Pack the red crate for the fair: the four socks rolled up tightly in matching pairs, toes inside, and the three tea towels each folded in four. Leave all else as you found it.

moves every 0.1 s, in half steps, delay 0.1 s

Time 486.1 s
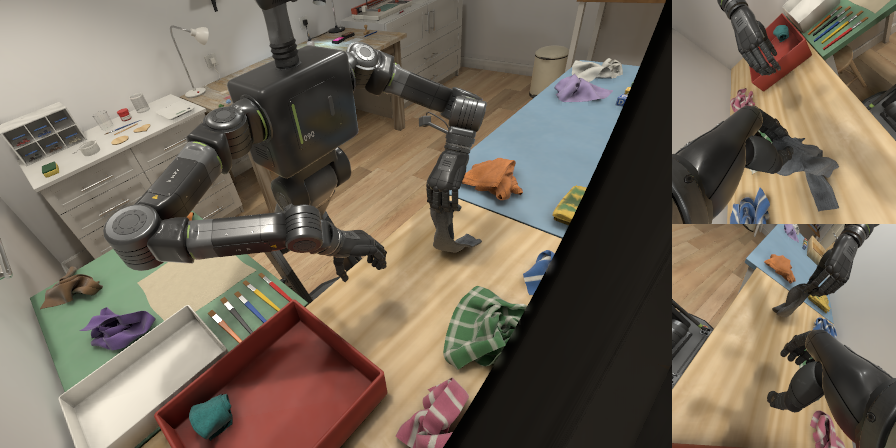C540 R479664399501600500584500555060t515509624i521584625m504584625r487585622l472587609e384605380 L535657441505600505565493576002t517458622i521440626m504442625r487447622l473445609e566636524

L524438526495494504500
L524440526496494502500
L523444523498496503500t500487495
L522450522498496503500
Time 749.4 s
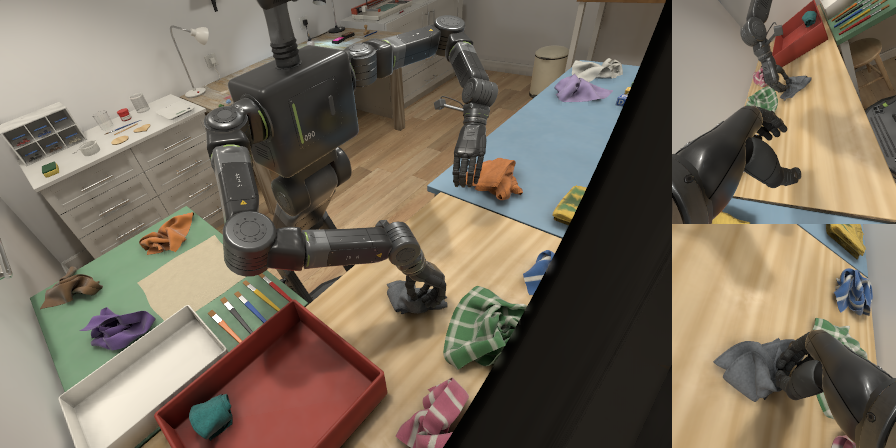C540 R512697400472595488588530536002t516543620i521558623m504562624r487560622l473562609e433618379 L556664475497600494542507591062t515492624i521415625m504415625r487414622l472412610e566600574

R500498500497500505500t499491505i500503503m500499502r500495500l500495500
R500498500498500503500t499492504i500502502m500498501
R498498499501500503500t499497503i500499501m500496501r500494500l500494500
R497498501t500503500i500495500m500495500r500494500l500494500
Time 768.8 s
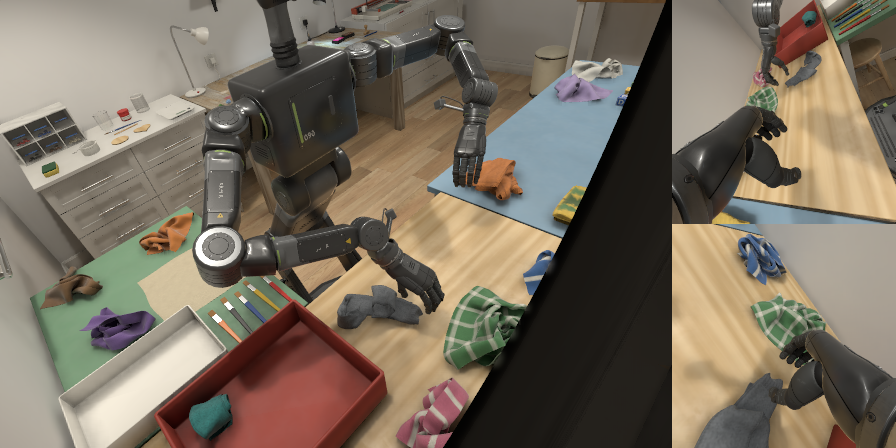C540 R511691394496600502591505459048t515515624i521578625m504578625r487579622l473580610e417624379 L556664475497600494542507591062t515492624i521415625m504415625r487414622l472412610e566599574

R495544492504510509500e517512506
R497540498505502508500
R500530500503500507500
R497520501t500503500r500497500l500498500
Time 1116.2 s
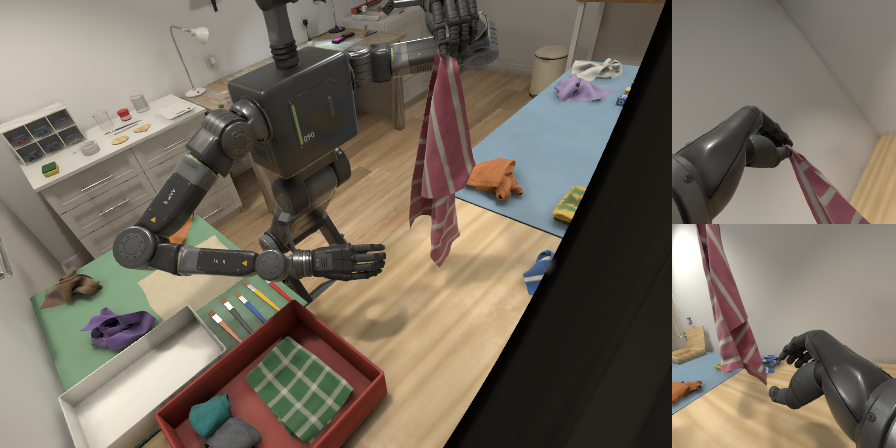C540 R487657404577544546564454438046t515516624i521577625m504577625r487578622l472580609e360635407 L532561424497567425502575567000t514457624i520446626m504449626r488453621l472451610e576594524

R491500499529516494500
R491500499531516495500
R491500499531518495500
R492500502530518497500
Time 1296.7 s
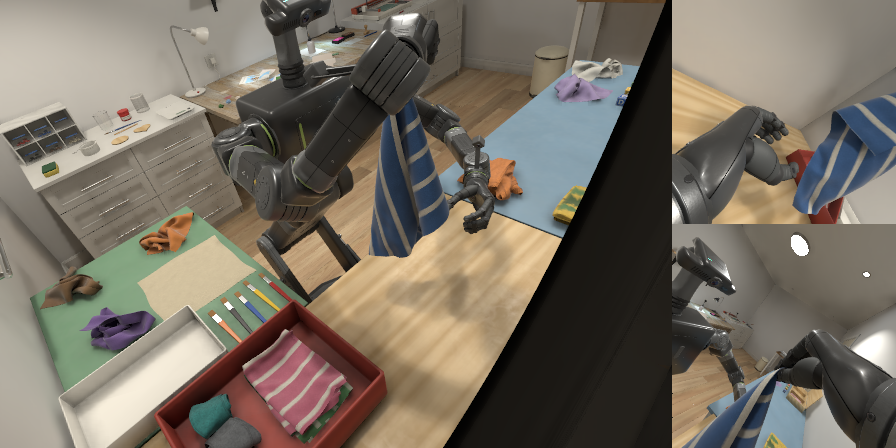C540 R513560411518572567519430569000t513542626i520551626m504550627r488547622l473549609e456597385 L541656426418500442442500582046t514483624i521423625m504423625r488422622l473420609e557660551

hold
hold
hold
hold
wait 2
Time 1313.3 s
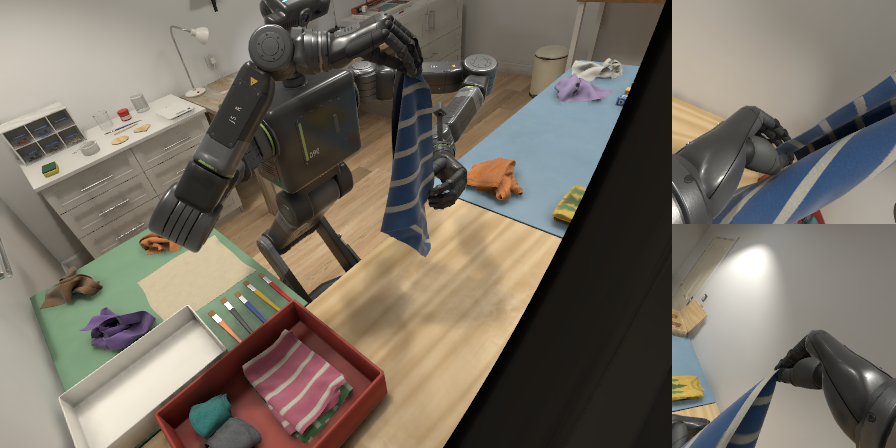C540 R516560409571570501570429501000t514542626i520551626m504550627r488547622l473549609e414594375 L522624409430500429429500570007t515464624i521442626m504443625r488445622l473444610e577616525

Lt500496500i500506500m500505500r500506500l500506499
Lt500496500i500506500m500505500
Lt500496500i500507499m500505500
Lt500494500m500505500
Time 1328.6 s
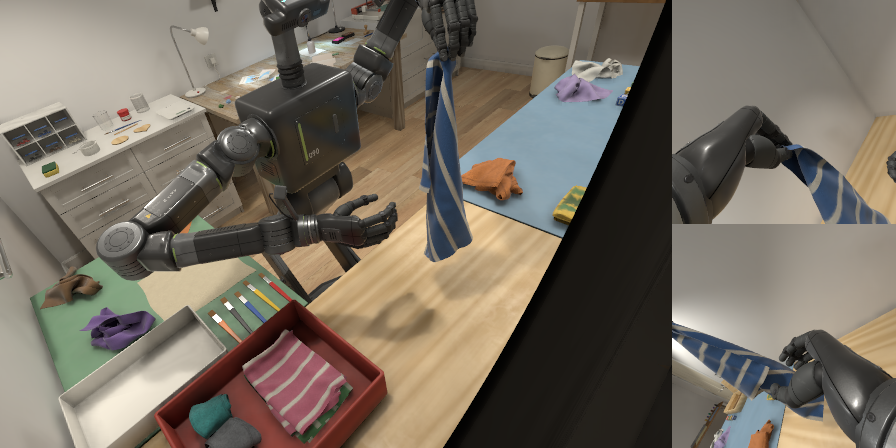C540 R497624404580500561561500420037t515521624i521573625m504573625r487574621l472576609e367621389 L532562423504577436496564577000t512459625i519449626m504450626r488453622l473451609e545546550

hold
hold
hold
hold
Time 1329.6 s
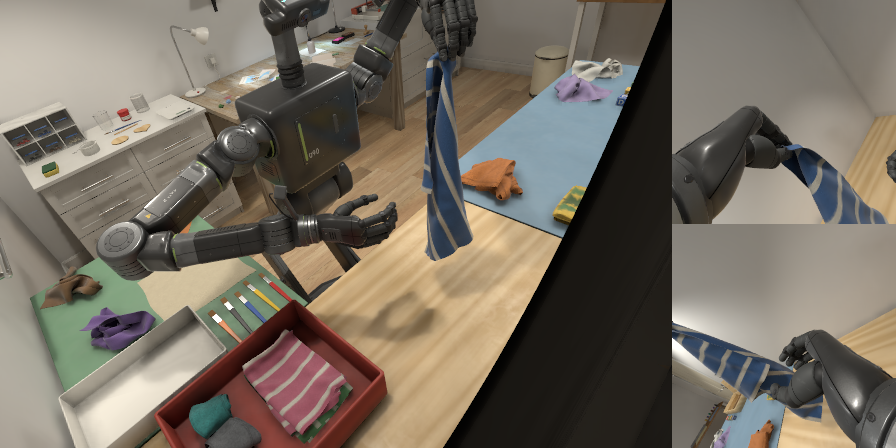C540 R497624404580500560560500420037t515521624i521573625m504573625r487573621l472575609e367621389 L532562423503577436497564577000t512459625i519449626m504450626r488453622l473451609e546547549

R509500501500496500500t500502500m500498500 L507500500500516500500
R509498501500496500500t501506499i500496499m500497499 L507498500500518500500
R508498502500494500500t500498501i500499500m500499500 L506498501500518500500
R508498502500494500500t500503500i500498500m500499500 L506500501500518500500
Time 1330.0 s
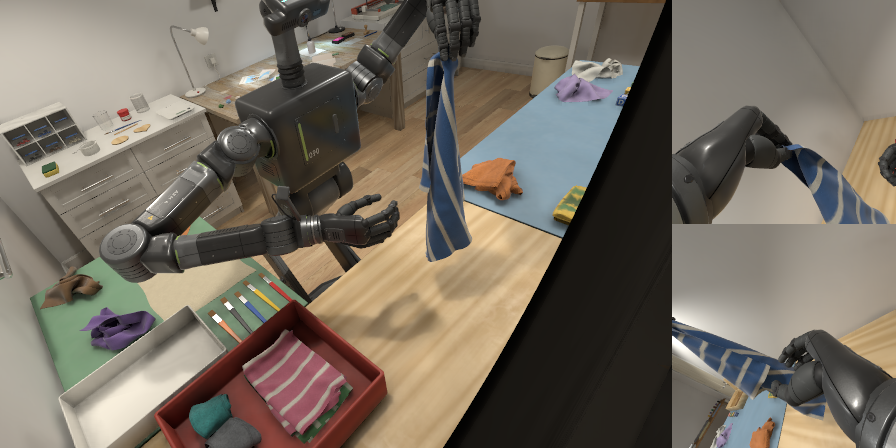C540 R498624404578500563563500422030t515525624i521570625m504571625r487571621l472573609e369622388 L533562423496577436505564577000t512459625i519449626m504450626r488453622l473451609e555555547

R508500502500494500500t499497501i500501501m500500501 L506500501499520502500
R509498501500494500500 L506498501499520502500
R509498501500494500500 L506498501500520500500
R506498501500494500500t500499500 L504498500500520500500
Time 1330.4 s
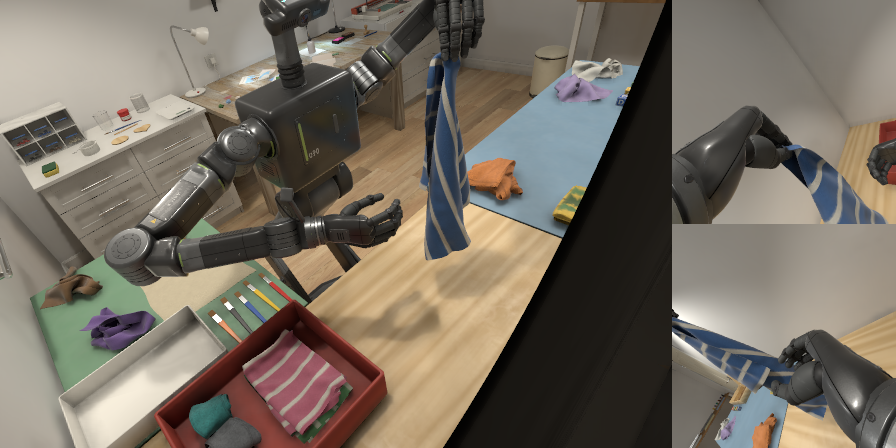C540 R500624404575500566566500425031t515525624i521570626m504570626r487571621l472573609e370624388 L533562423487576437515564575000t512459625i519449626m504450626r488453622l473451609e563564544

R506498501500496500500 L504500500500520500500
R508498502500496500500 L504498500500518500500
R508498502500494500500m500500499 L505498499500518500500
R508498502500494500500 L504498500499520502500
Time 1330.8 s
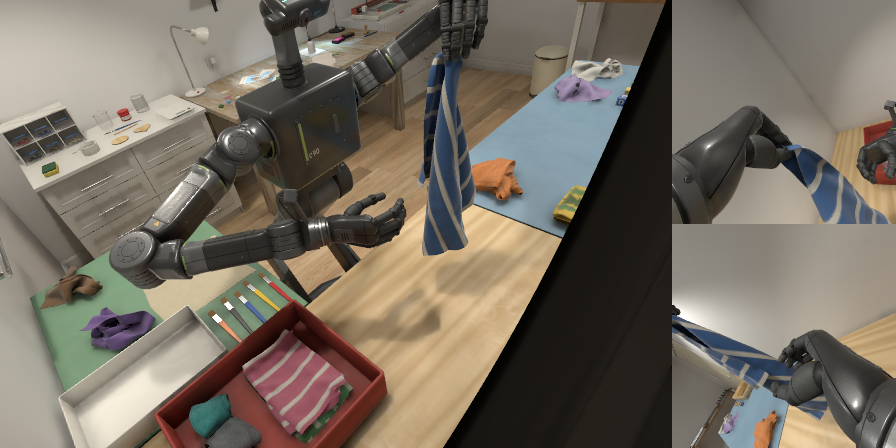C540 R501623405572500569569500428032t515524624i521571626m504570626r487571621l472573609e372626387 L534562423479577439526564572000t512459625i519449626m504450626r488453622l473451609e568571539

R508498502500494500500 L504500500499520502500
R508498502500494500500 L504500500500520500500
R506498501500494500500 L504498500500520500500
R506498501500494500500 L504498500500518500500e510524468
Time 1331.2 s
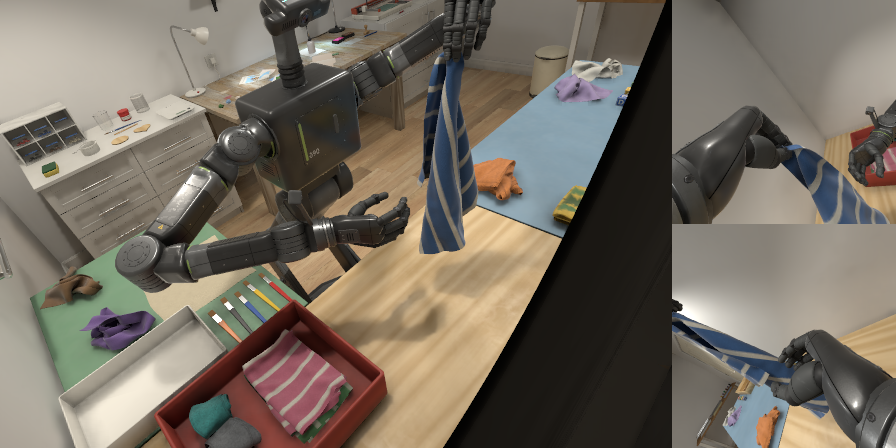C540 R503623405569500572572500431032t515524624i521571626m504570625r487571621l472573609e374629386 L535562423470576443536564568000t512459625i519449626m504450626r488453622l473451609e571577533

R508498502500496500500 L504498500500518500500e510530464
R508498502500496500500 L504498500500520500500e509530459
R507498504500494500500 L504498500500520500500e507530457
R507498504500494500500 L503498499500520500500
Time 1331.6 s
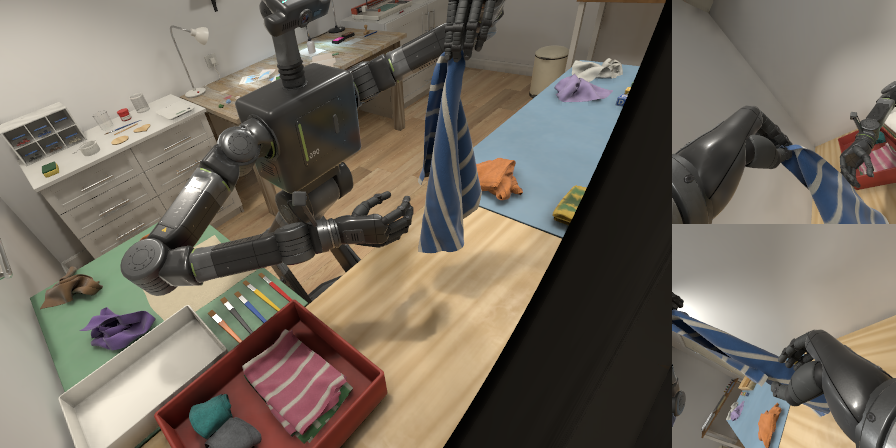C540 R504623405566500575575500434032t515524624i521571626m504570625r487571621l472573609e377631386 L535562423462576448545564562000t512459625i519449626m504450626r488453622l473451609e573583526

R508500502500494500500 L503500499500518500500e501520463
R506498501498494499500 L503498502500518500500e500522461
R505496503498494499500 L503498502500520500500
R505498503500496500500 L504498500500520500500e495520457
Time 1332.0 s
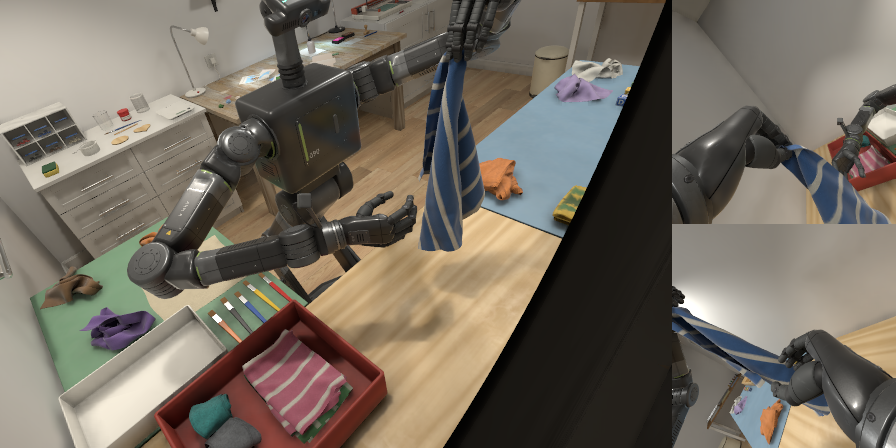C540 R506624405563500578578500437032t515524624i521571626m504570625r487571621l472573609e379633385 L536562423455577454553564555000t512459625i519449626m504450626r488453622l473451609e574587518

R505498503500496500500 L503498499500518500500e494520456
R505498503 L502498501500518500500
R503498502500498500500 L502498501500520500500e489510461
R501498503 L502496501500520500500e486510454
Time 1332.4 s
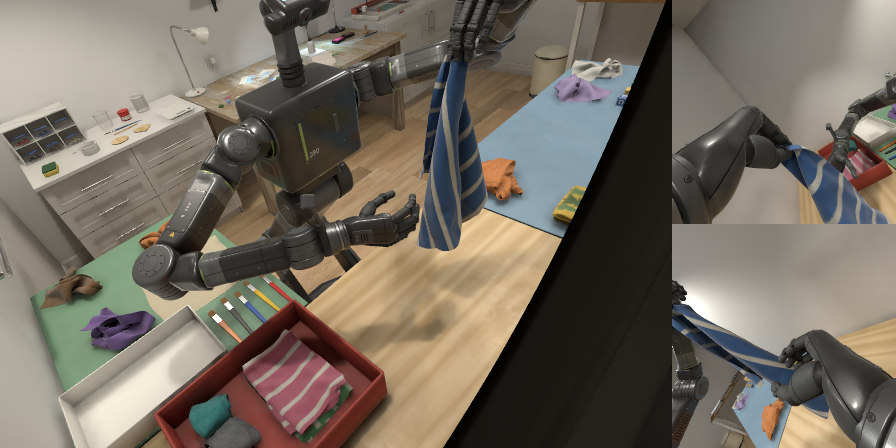C540 R507623406560500580580500440032t515524624i521571626m504570625r487571621l472573609e381634385 L537562423449576460560565547000t512459625i519449626m504450626r488453622l473451609e572591509

L503498499500518500500
L502498501500518500500
L502496504500520500500e482496464
L503498502501520498500e477498456
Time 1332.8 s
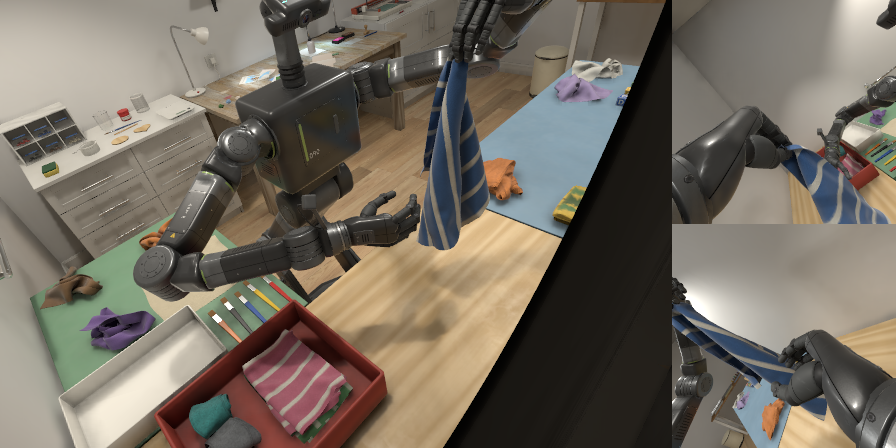C540 R507623406560499580580500440032t515524624i521571626m504570625r487571621l472573609e381635385 L537562422444576468566565538000t512459625i519449626m504450626r488453622l473451609e570592500

L503500499501518498500
L502498501500518500500
L502496504500516500500
L501498503500512500500
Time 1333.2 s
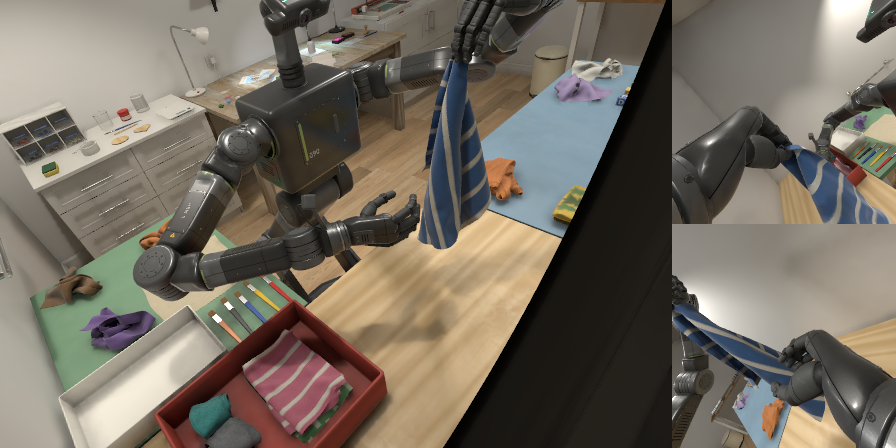C540 R507623405560499580580500440032t515524624i521571626m504570625r487571621l472573609e381635385 L538562422440576476571564529000t512459625i519449626m504450626r488453622l473451609e565590492

L501498503500508500500
hold
L500498504498502499500
hold
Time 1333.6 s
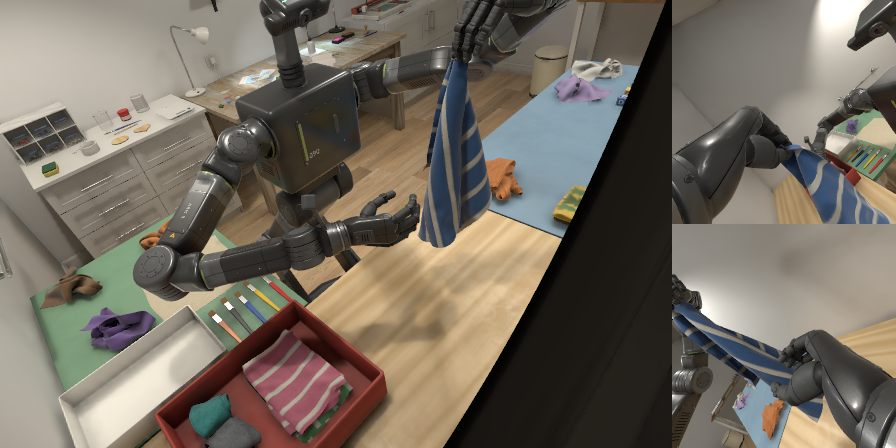C540 R507623406560499580580500440032t515524624i521571626m504570625r487571621l472573609e381635385 L538562422439576480572565524000t512459625i519449626m504450627r488453622l473451609e563588489

hold
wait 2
R500498504 L501498505
R499496506
hold
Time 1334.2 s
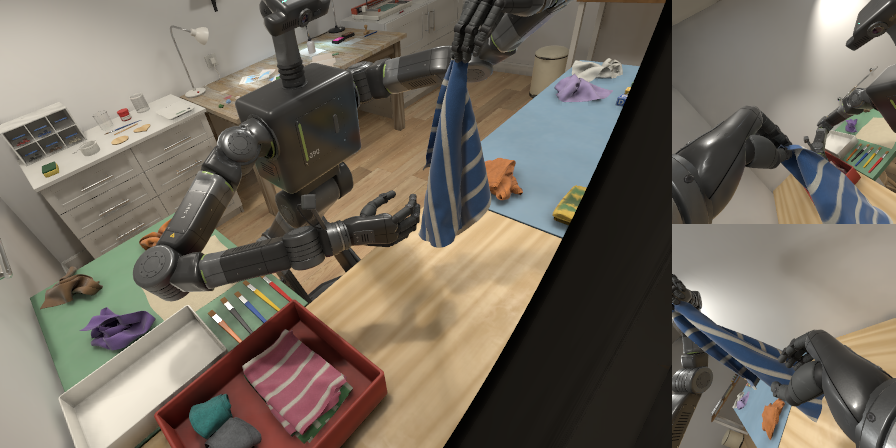C540 R507623406560499580580500440032t515524624i521571626m504570625r487571621l472573609e381634385 L538562423439577480573564524000t512459625i519449626m504450627r488453622l473451609e563588489

hold
hold
hold
hold
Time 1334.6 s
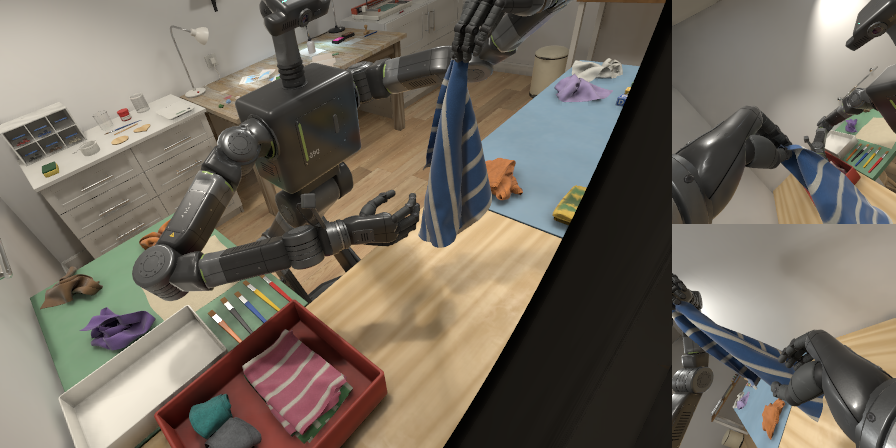C540 R507623406560499580580500440032t515524624i521571626m504570625r487571621l472573609e381634385 L538562423439576480573564524000t512459625i519449626m504450627r488453622l473451609e563589489

hold
hold
hold
hold
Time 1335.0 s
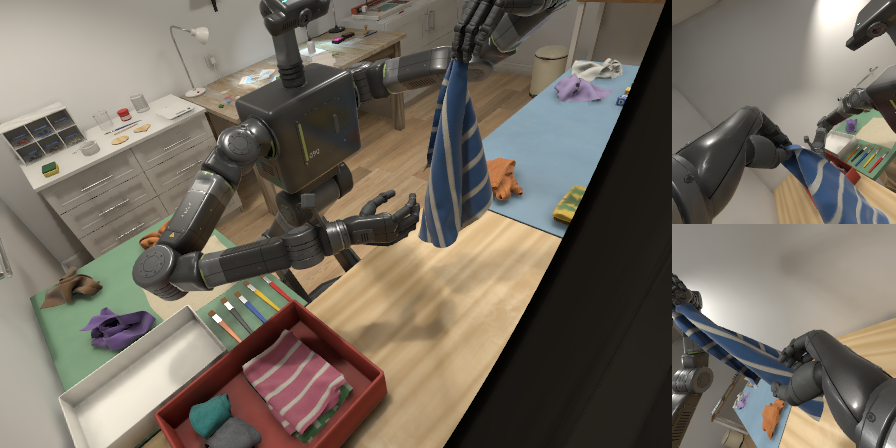C540 R507623406560499580580500440032t515524624i521571626m504570625r487571621l472573609e381634385 L538562423439576480573564524000t512459625i519449626m504450627r488453622l473451609e563589489

hold
hold
hold
hold
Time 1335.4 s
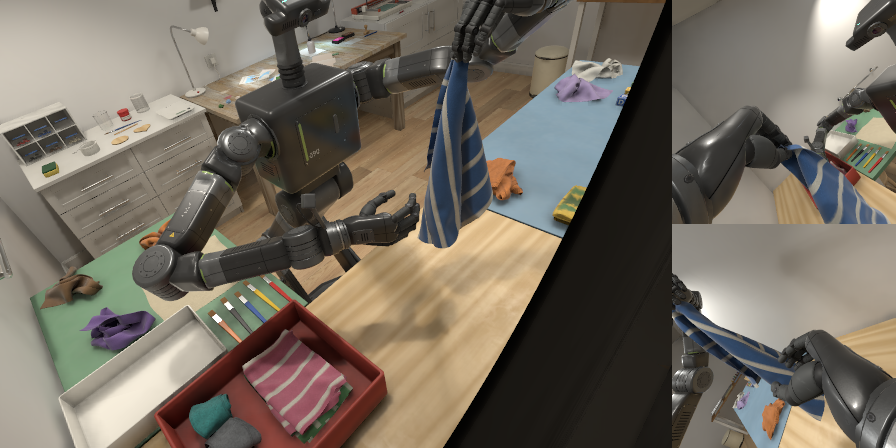C540 R507623406560499580580500440032t515524624i521571626m504570625r487571621l472573609e381634385 L538562423439576480573564524000t512459625i519449626m504450627r488453622l473451609e563589489

hold
hold
hold
hold
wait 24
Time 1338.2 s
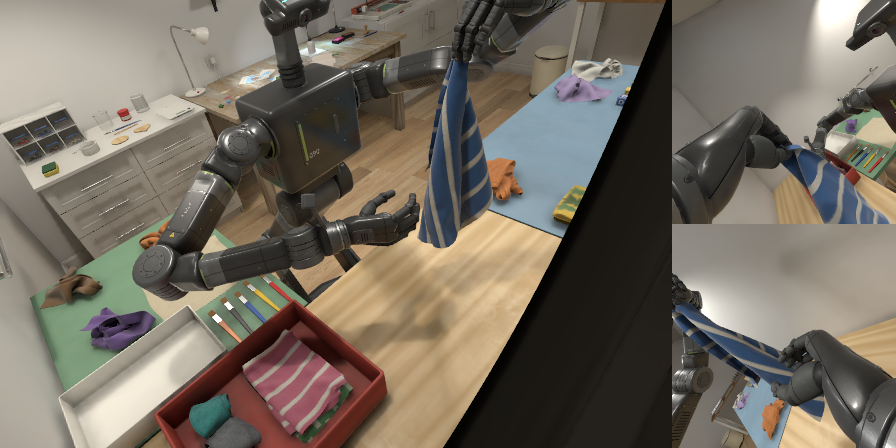C540 R507623406560499580580500440032t515524624i521571626m504570625r487571621l472573609e381634385 L538562423439576480573564524000t512459625i519449626m504450627r488453622l473451609e563589489

hold
hold
hold
hold
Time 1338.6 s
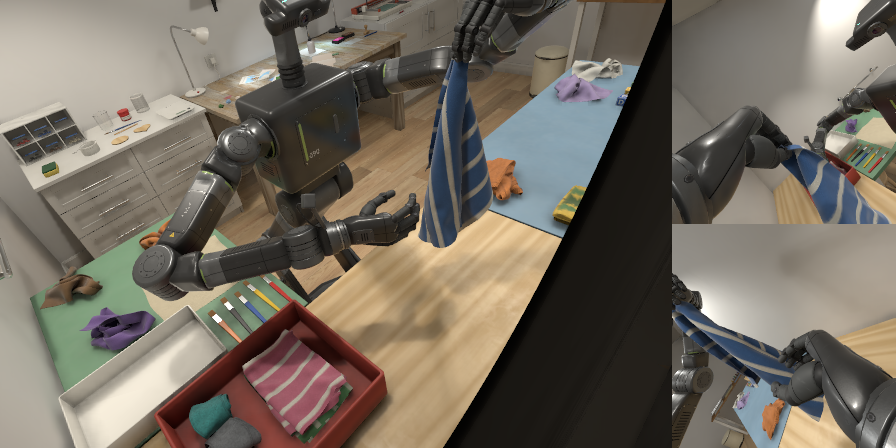C540 R507623406560499580580500440032t515524624i521571626m504570625r487571621l472573609e381634385 L538562423439576480573564524000t512459625i519449626m504450627r488453622l473451609e563589489

hold
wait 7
R500498512499502502500i500498499r500497500l500497500
R499496521499506502500t501506499i500496499m500499500
R502494532500510500500t500502500i500497500r500498500
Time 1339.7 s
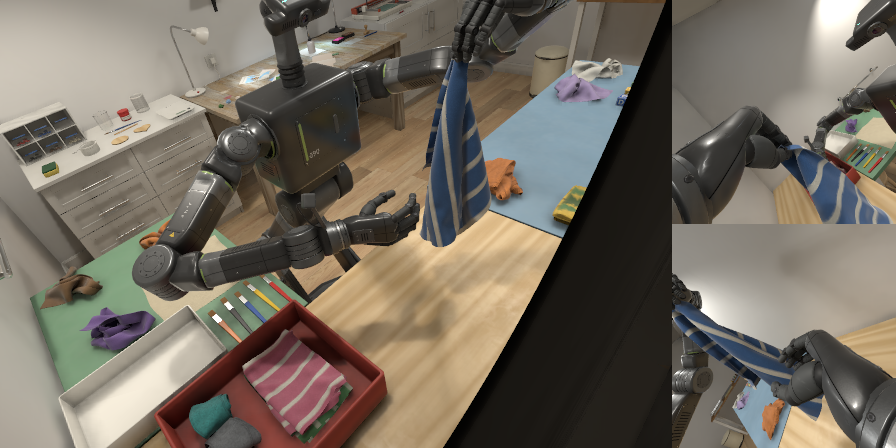C540 R507623406560500580580500440031t515524624i521570626m504570625r487570621l472572609e381633384 L538562423439576480573564524000t512459625i519449626m504450627r488453622l473451609e563589489

R502492539500512500500t500504499i500499500r500499500
R503490542498514499500t501510498i500495499m500497499e507430481
R502490539499514497500t500500501i500499500m500500501e513434482
R508496537500514500500t500505499i500496499m500499500e525448482
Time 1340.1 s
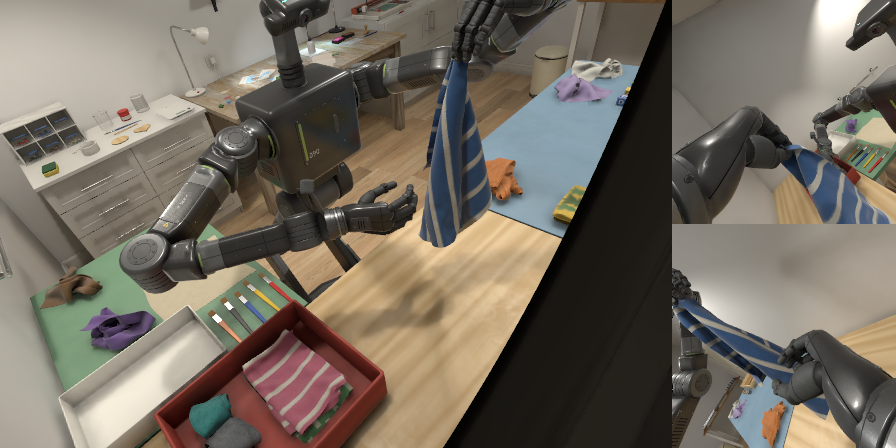C540 R508622413567500574574500433024t515529623i521567625m504569625r487568621l472570609e381622381 L538562423439576480573564524000t512459625i519449626m504450627r488453622l473451609e563588489

R510494538500514500500t499494502i500503501
R513498540501516503500m500499500
R516498540499516502500t500495501i500503501
R518496536500516500500t500498500
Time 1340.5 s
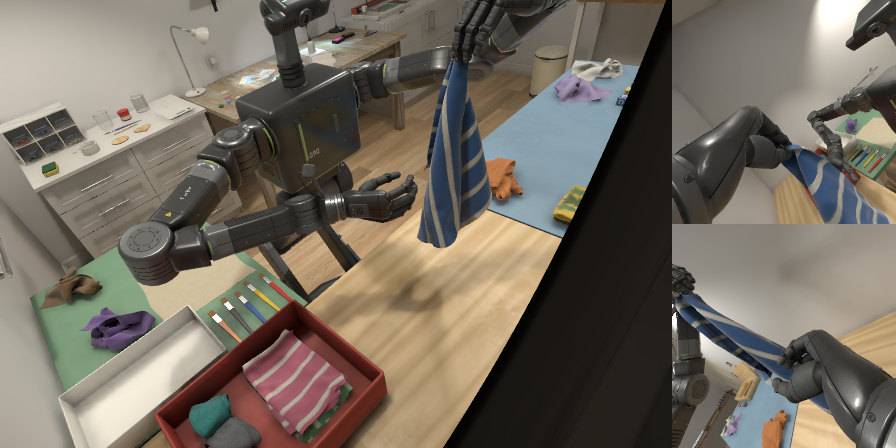C540 R510621420575499566566500425024t515528624i521566625m504568625r487568621l472570609e388614378 L538562423439576480573564524000t512459625i519449626m504450627r488453622l473451609e563589489

R520496533500516500500
R524498531500512500500
R526498530
R527498528
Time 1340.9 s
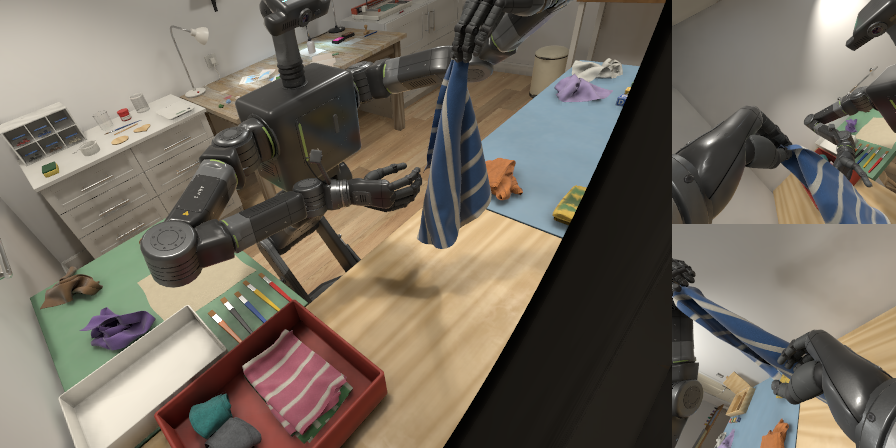C540 R515621427582500558558500418026t515526624i521567626m504568625r487568621l472570609e400613374 L538562423439576480573564524000t512459625i519449626m504450627r488453622l473451609e563589489

R528496526
R529498525
R529498522e550494498
R525498517
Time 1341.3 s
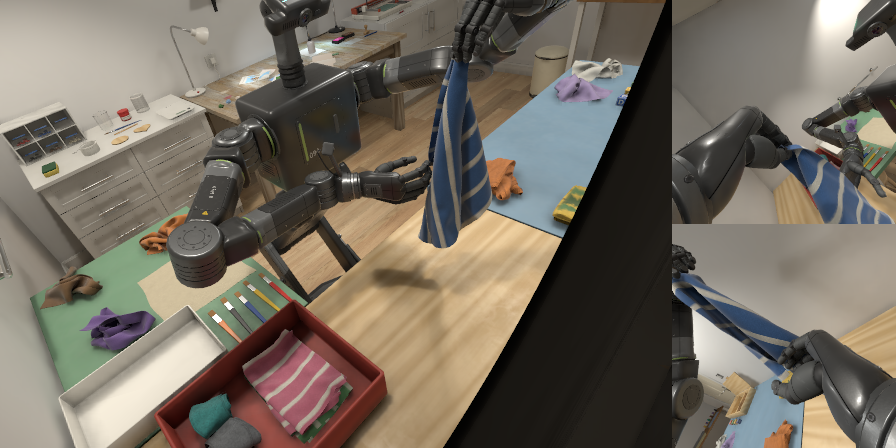C540 R521621432582500558558500418026t515526624i521567626m504568625r487568621l472570609e412614373 L538562423439576480573564524000t512459625i519449626m504450627r488453622l473451609e563589489

R519496511t500501500i500499500l501499500
R510498506t500502500r500495500l501495500
R503498502t501507498i500496499m500498499r500494500l500494500
R501498498t500503500i500497500m500497500r500498500l500498500
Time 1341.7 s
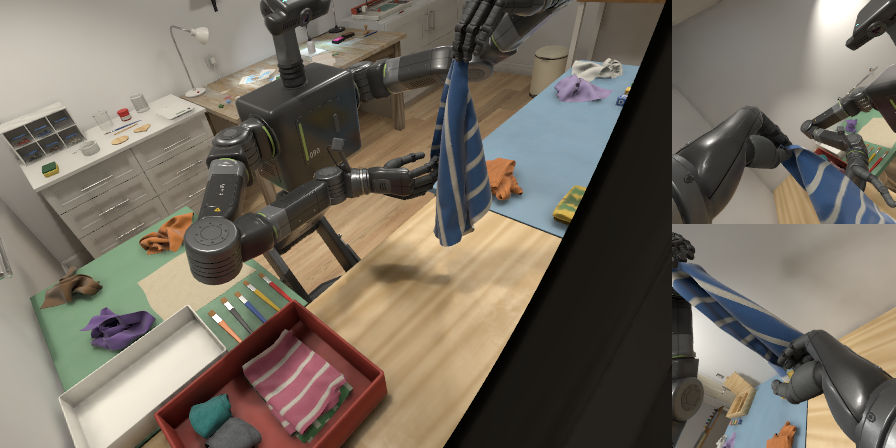C540 R525621434582500558558500418025t515527624i521567626m504568625r487567621l473569609e419613373 L539562423439576480573564524000t512459625i519449626m504450627r488453622l473451609e563589489

R501498498t500504500i500495500m500495500r500497500l500497500
Rr500495500l500495500
R500498500t500503500i500495500m500495500r500495500
R500498500t500503500i500495500m500495500r500495500l500495500
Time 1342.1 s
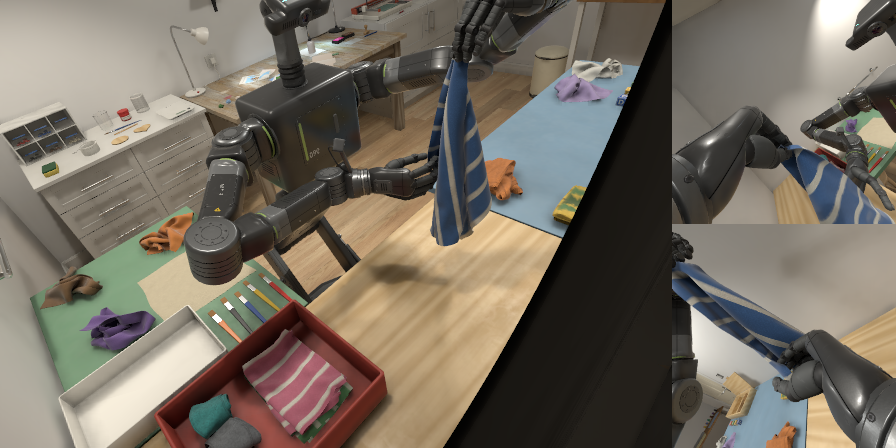C540 R526621434582500558558500418016t515532624i521562625m504563625r487562621l472563609e419613373 L538562423439576480573564524000t512459625i519449626m504450627r488453622l473451609e563589489

Rt500504500i500495500m500495500r500495500l500495500
Ri500495500m500495500r500495500l500495500
Rt500504500i500495500m500495500r500495500l500495500
Rt500504500i500494500m500495500r500495500l500494500
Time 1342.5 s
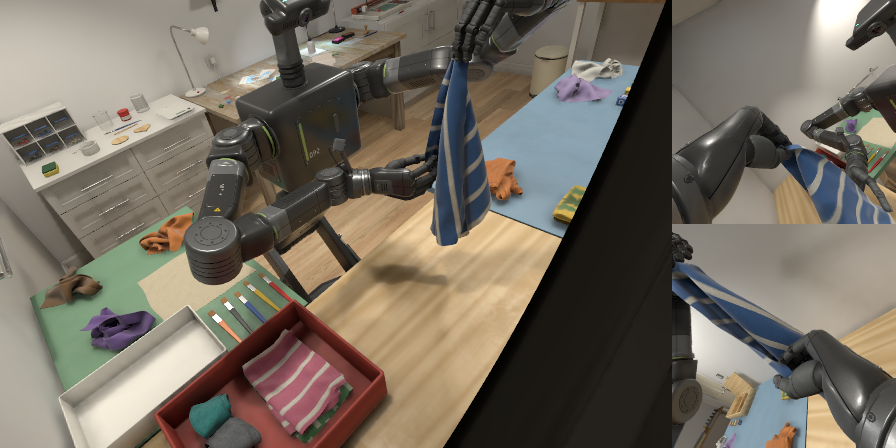C540 R526621434582500558558500418006t515536624i521556626m504557625r487555622l472557609e419613373 L538562423439576480573564524000t512459625i519449626m504450627r488453622l473451609e563589489

Rt499504500i500494499m500495500r500495500l500494500
Rt499504500i500494499m500495500r500495500
Rt500505500i500494499m500495500r500496500l501497500
Rt500506500m500495500
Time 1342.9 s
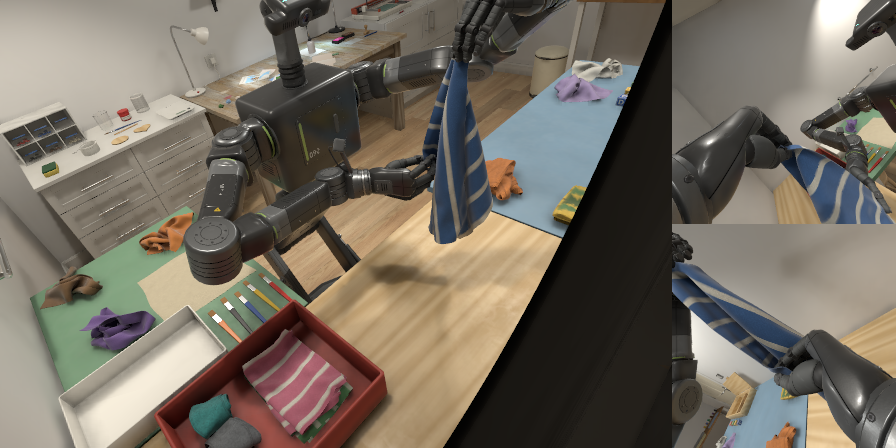C540 R526621434582500558558500418000t515538625i521552626m504552626r487549622l472550609e419613373 L538562423439576480573564524000t512459625i519449626m504450627r488453622l473451609e563589489

Ri500497499m500498499
Rt501512496i499493498m500497498
Rt502520493i498489496m501494497
Rt503524490i498486494m501492496
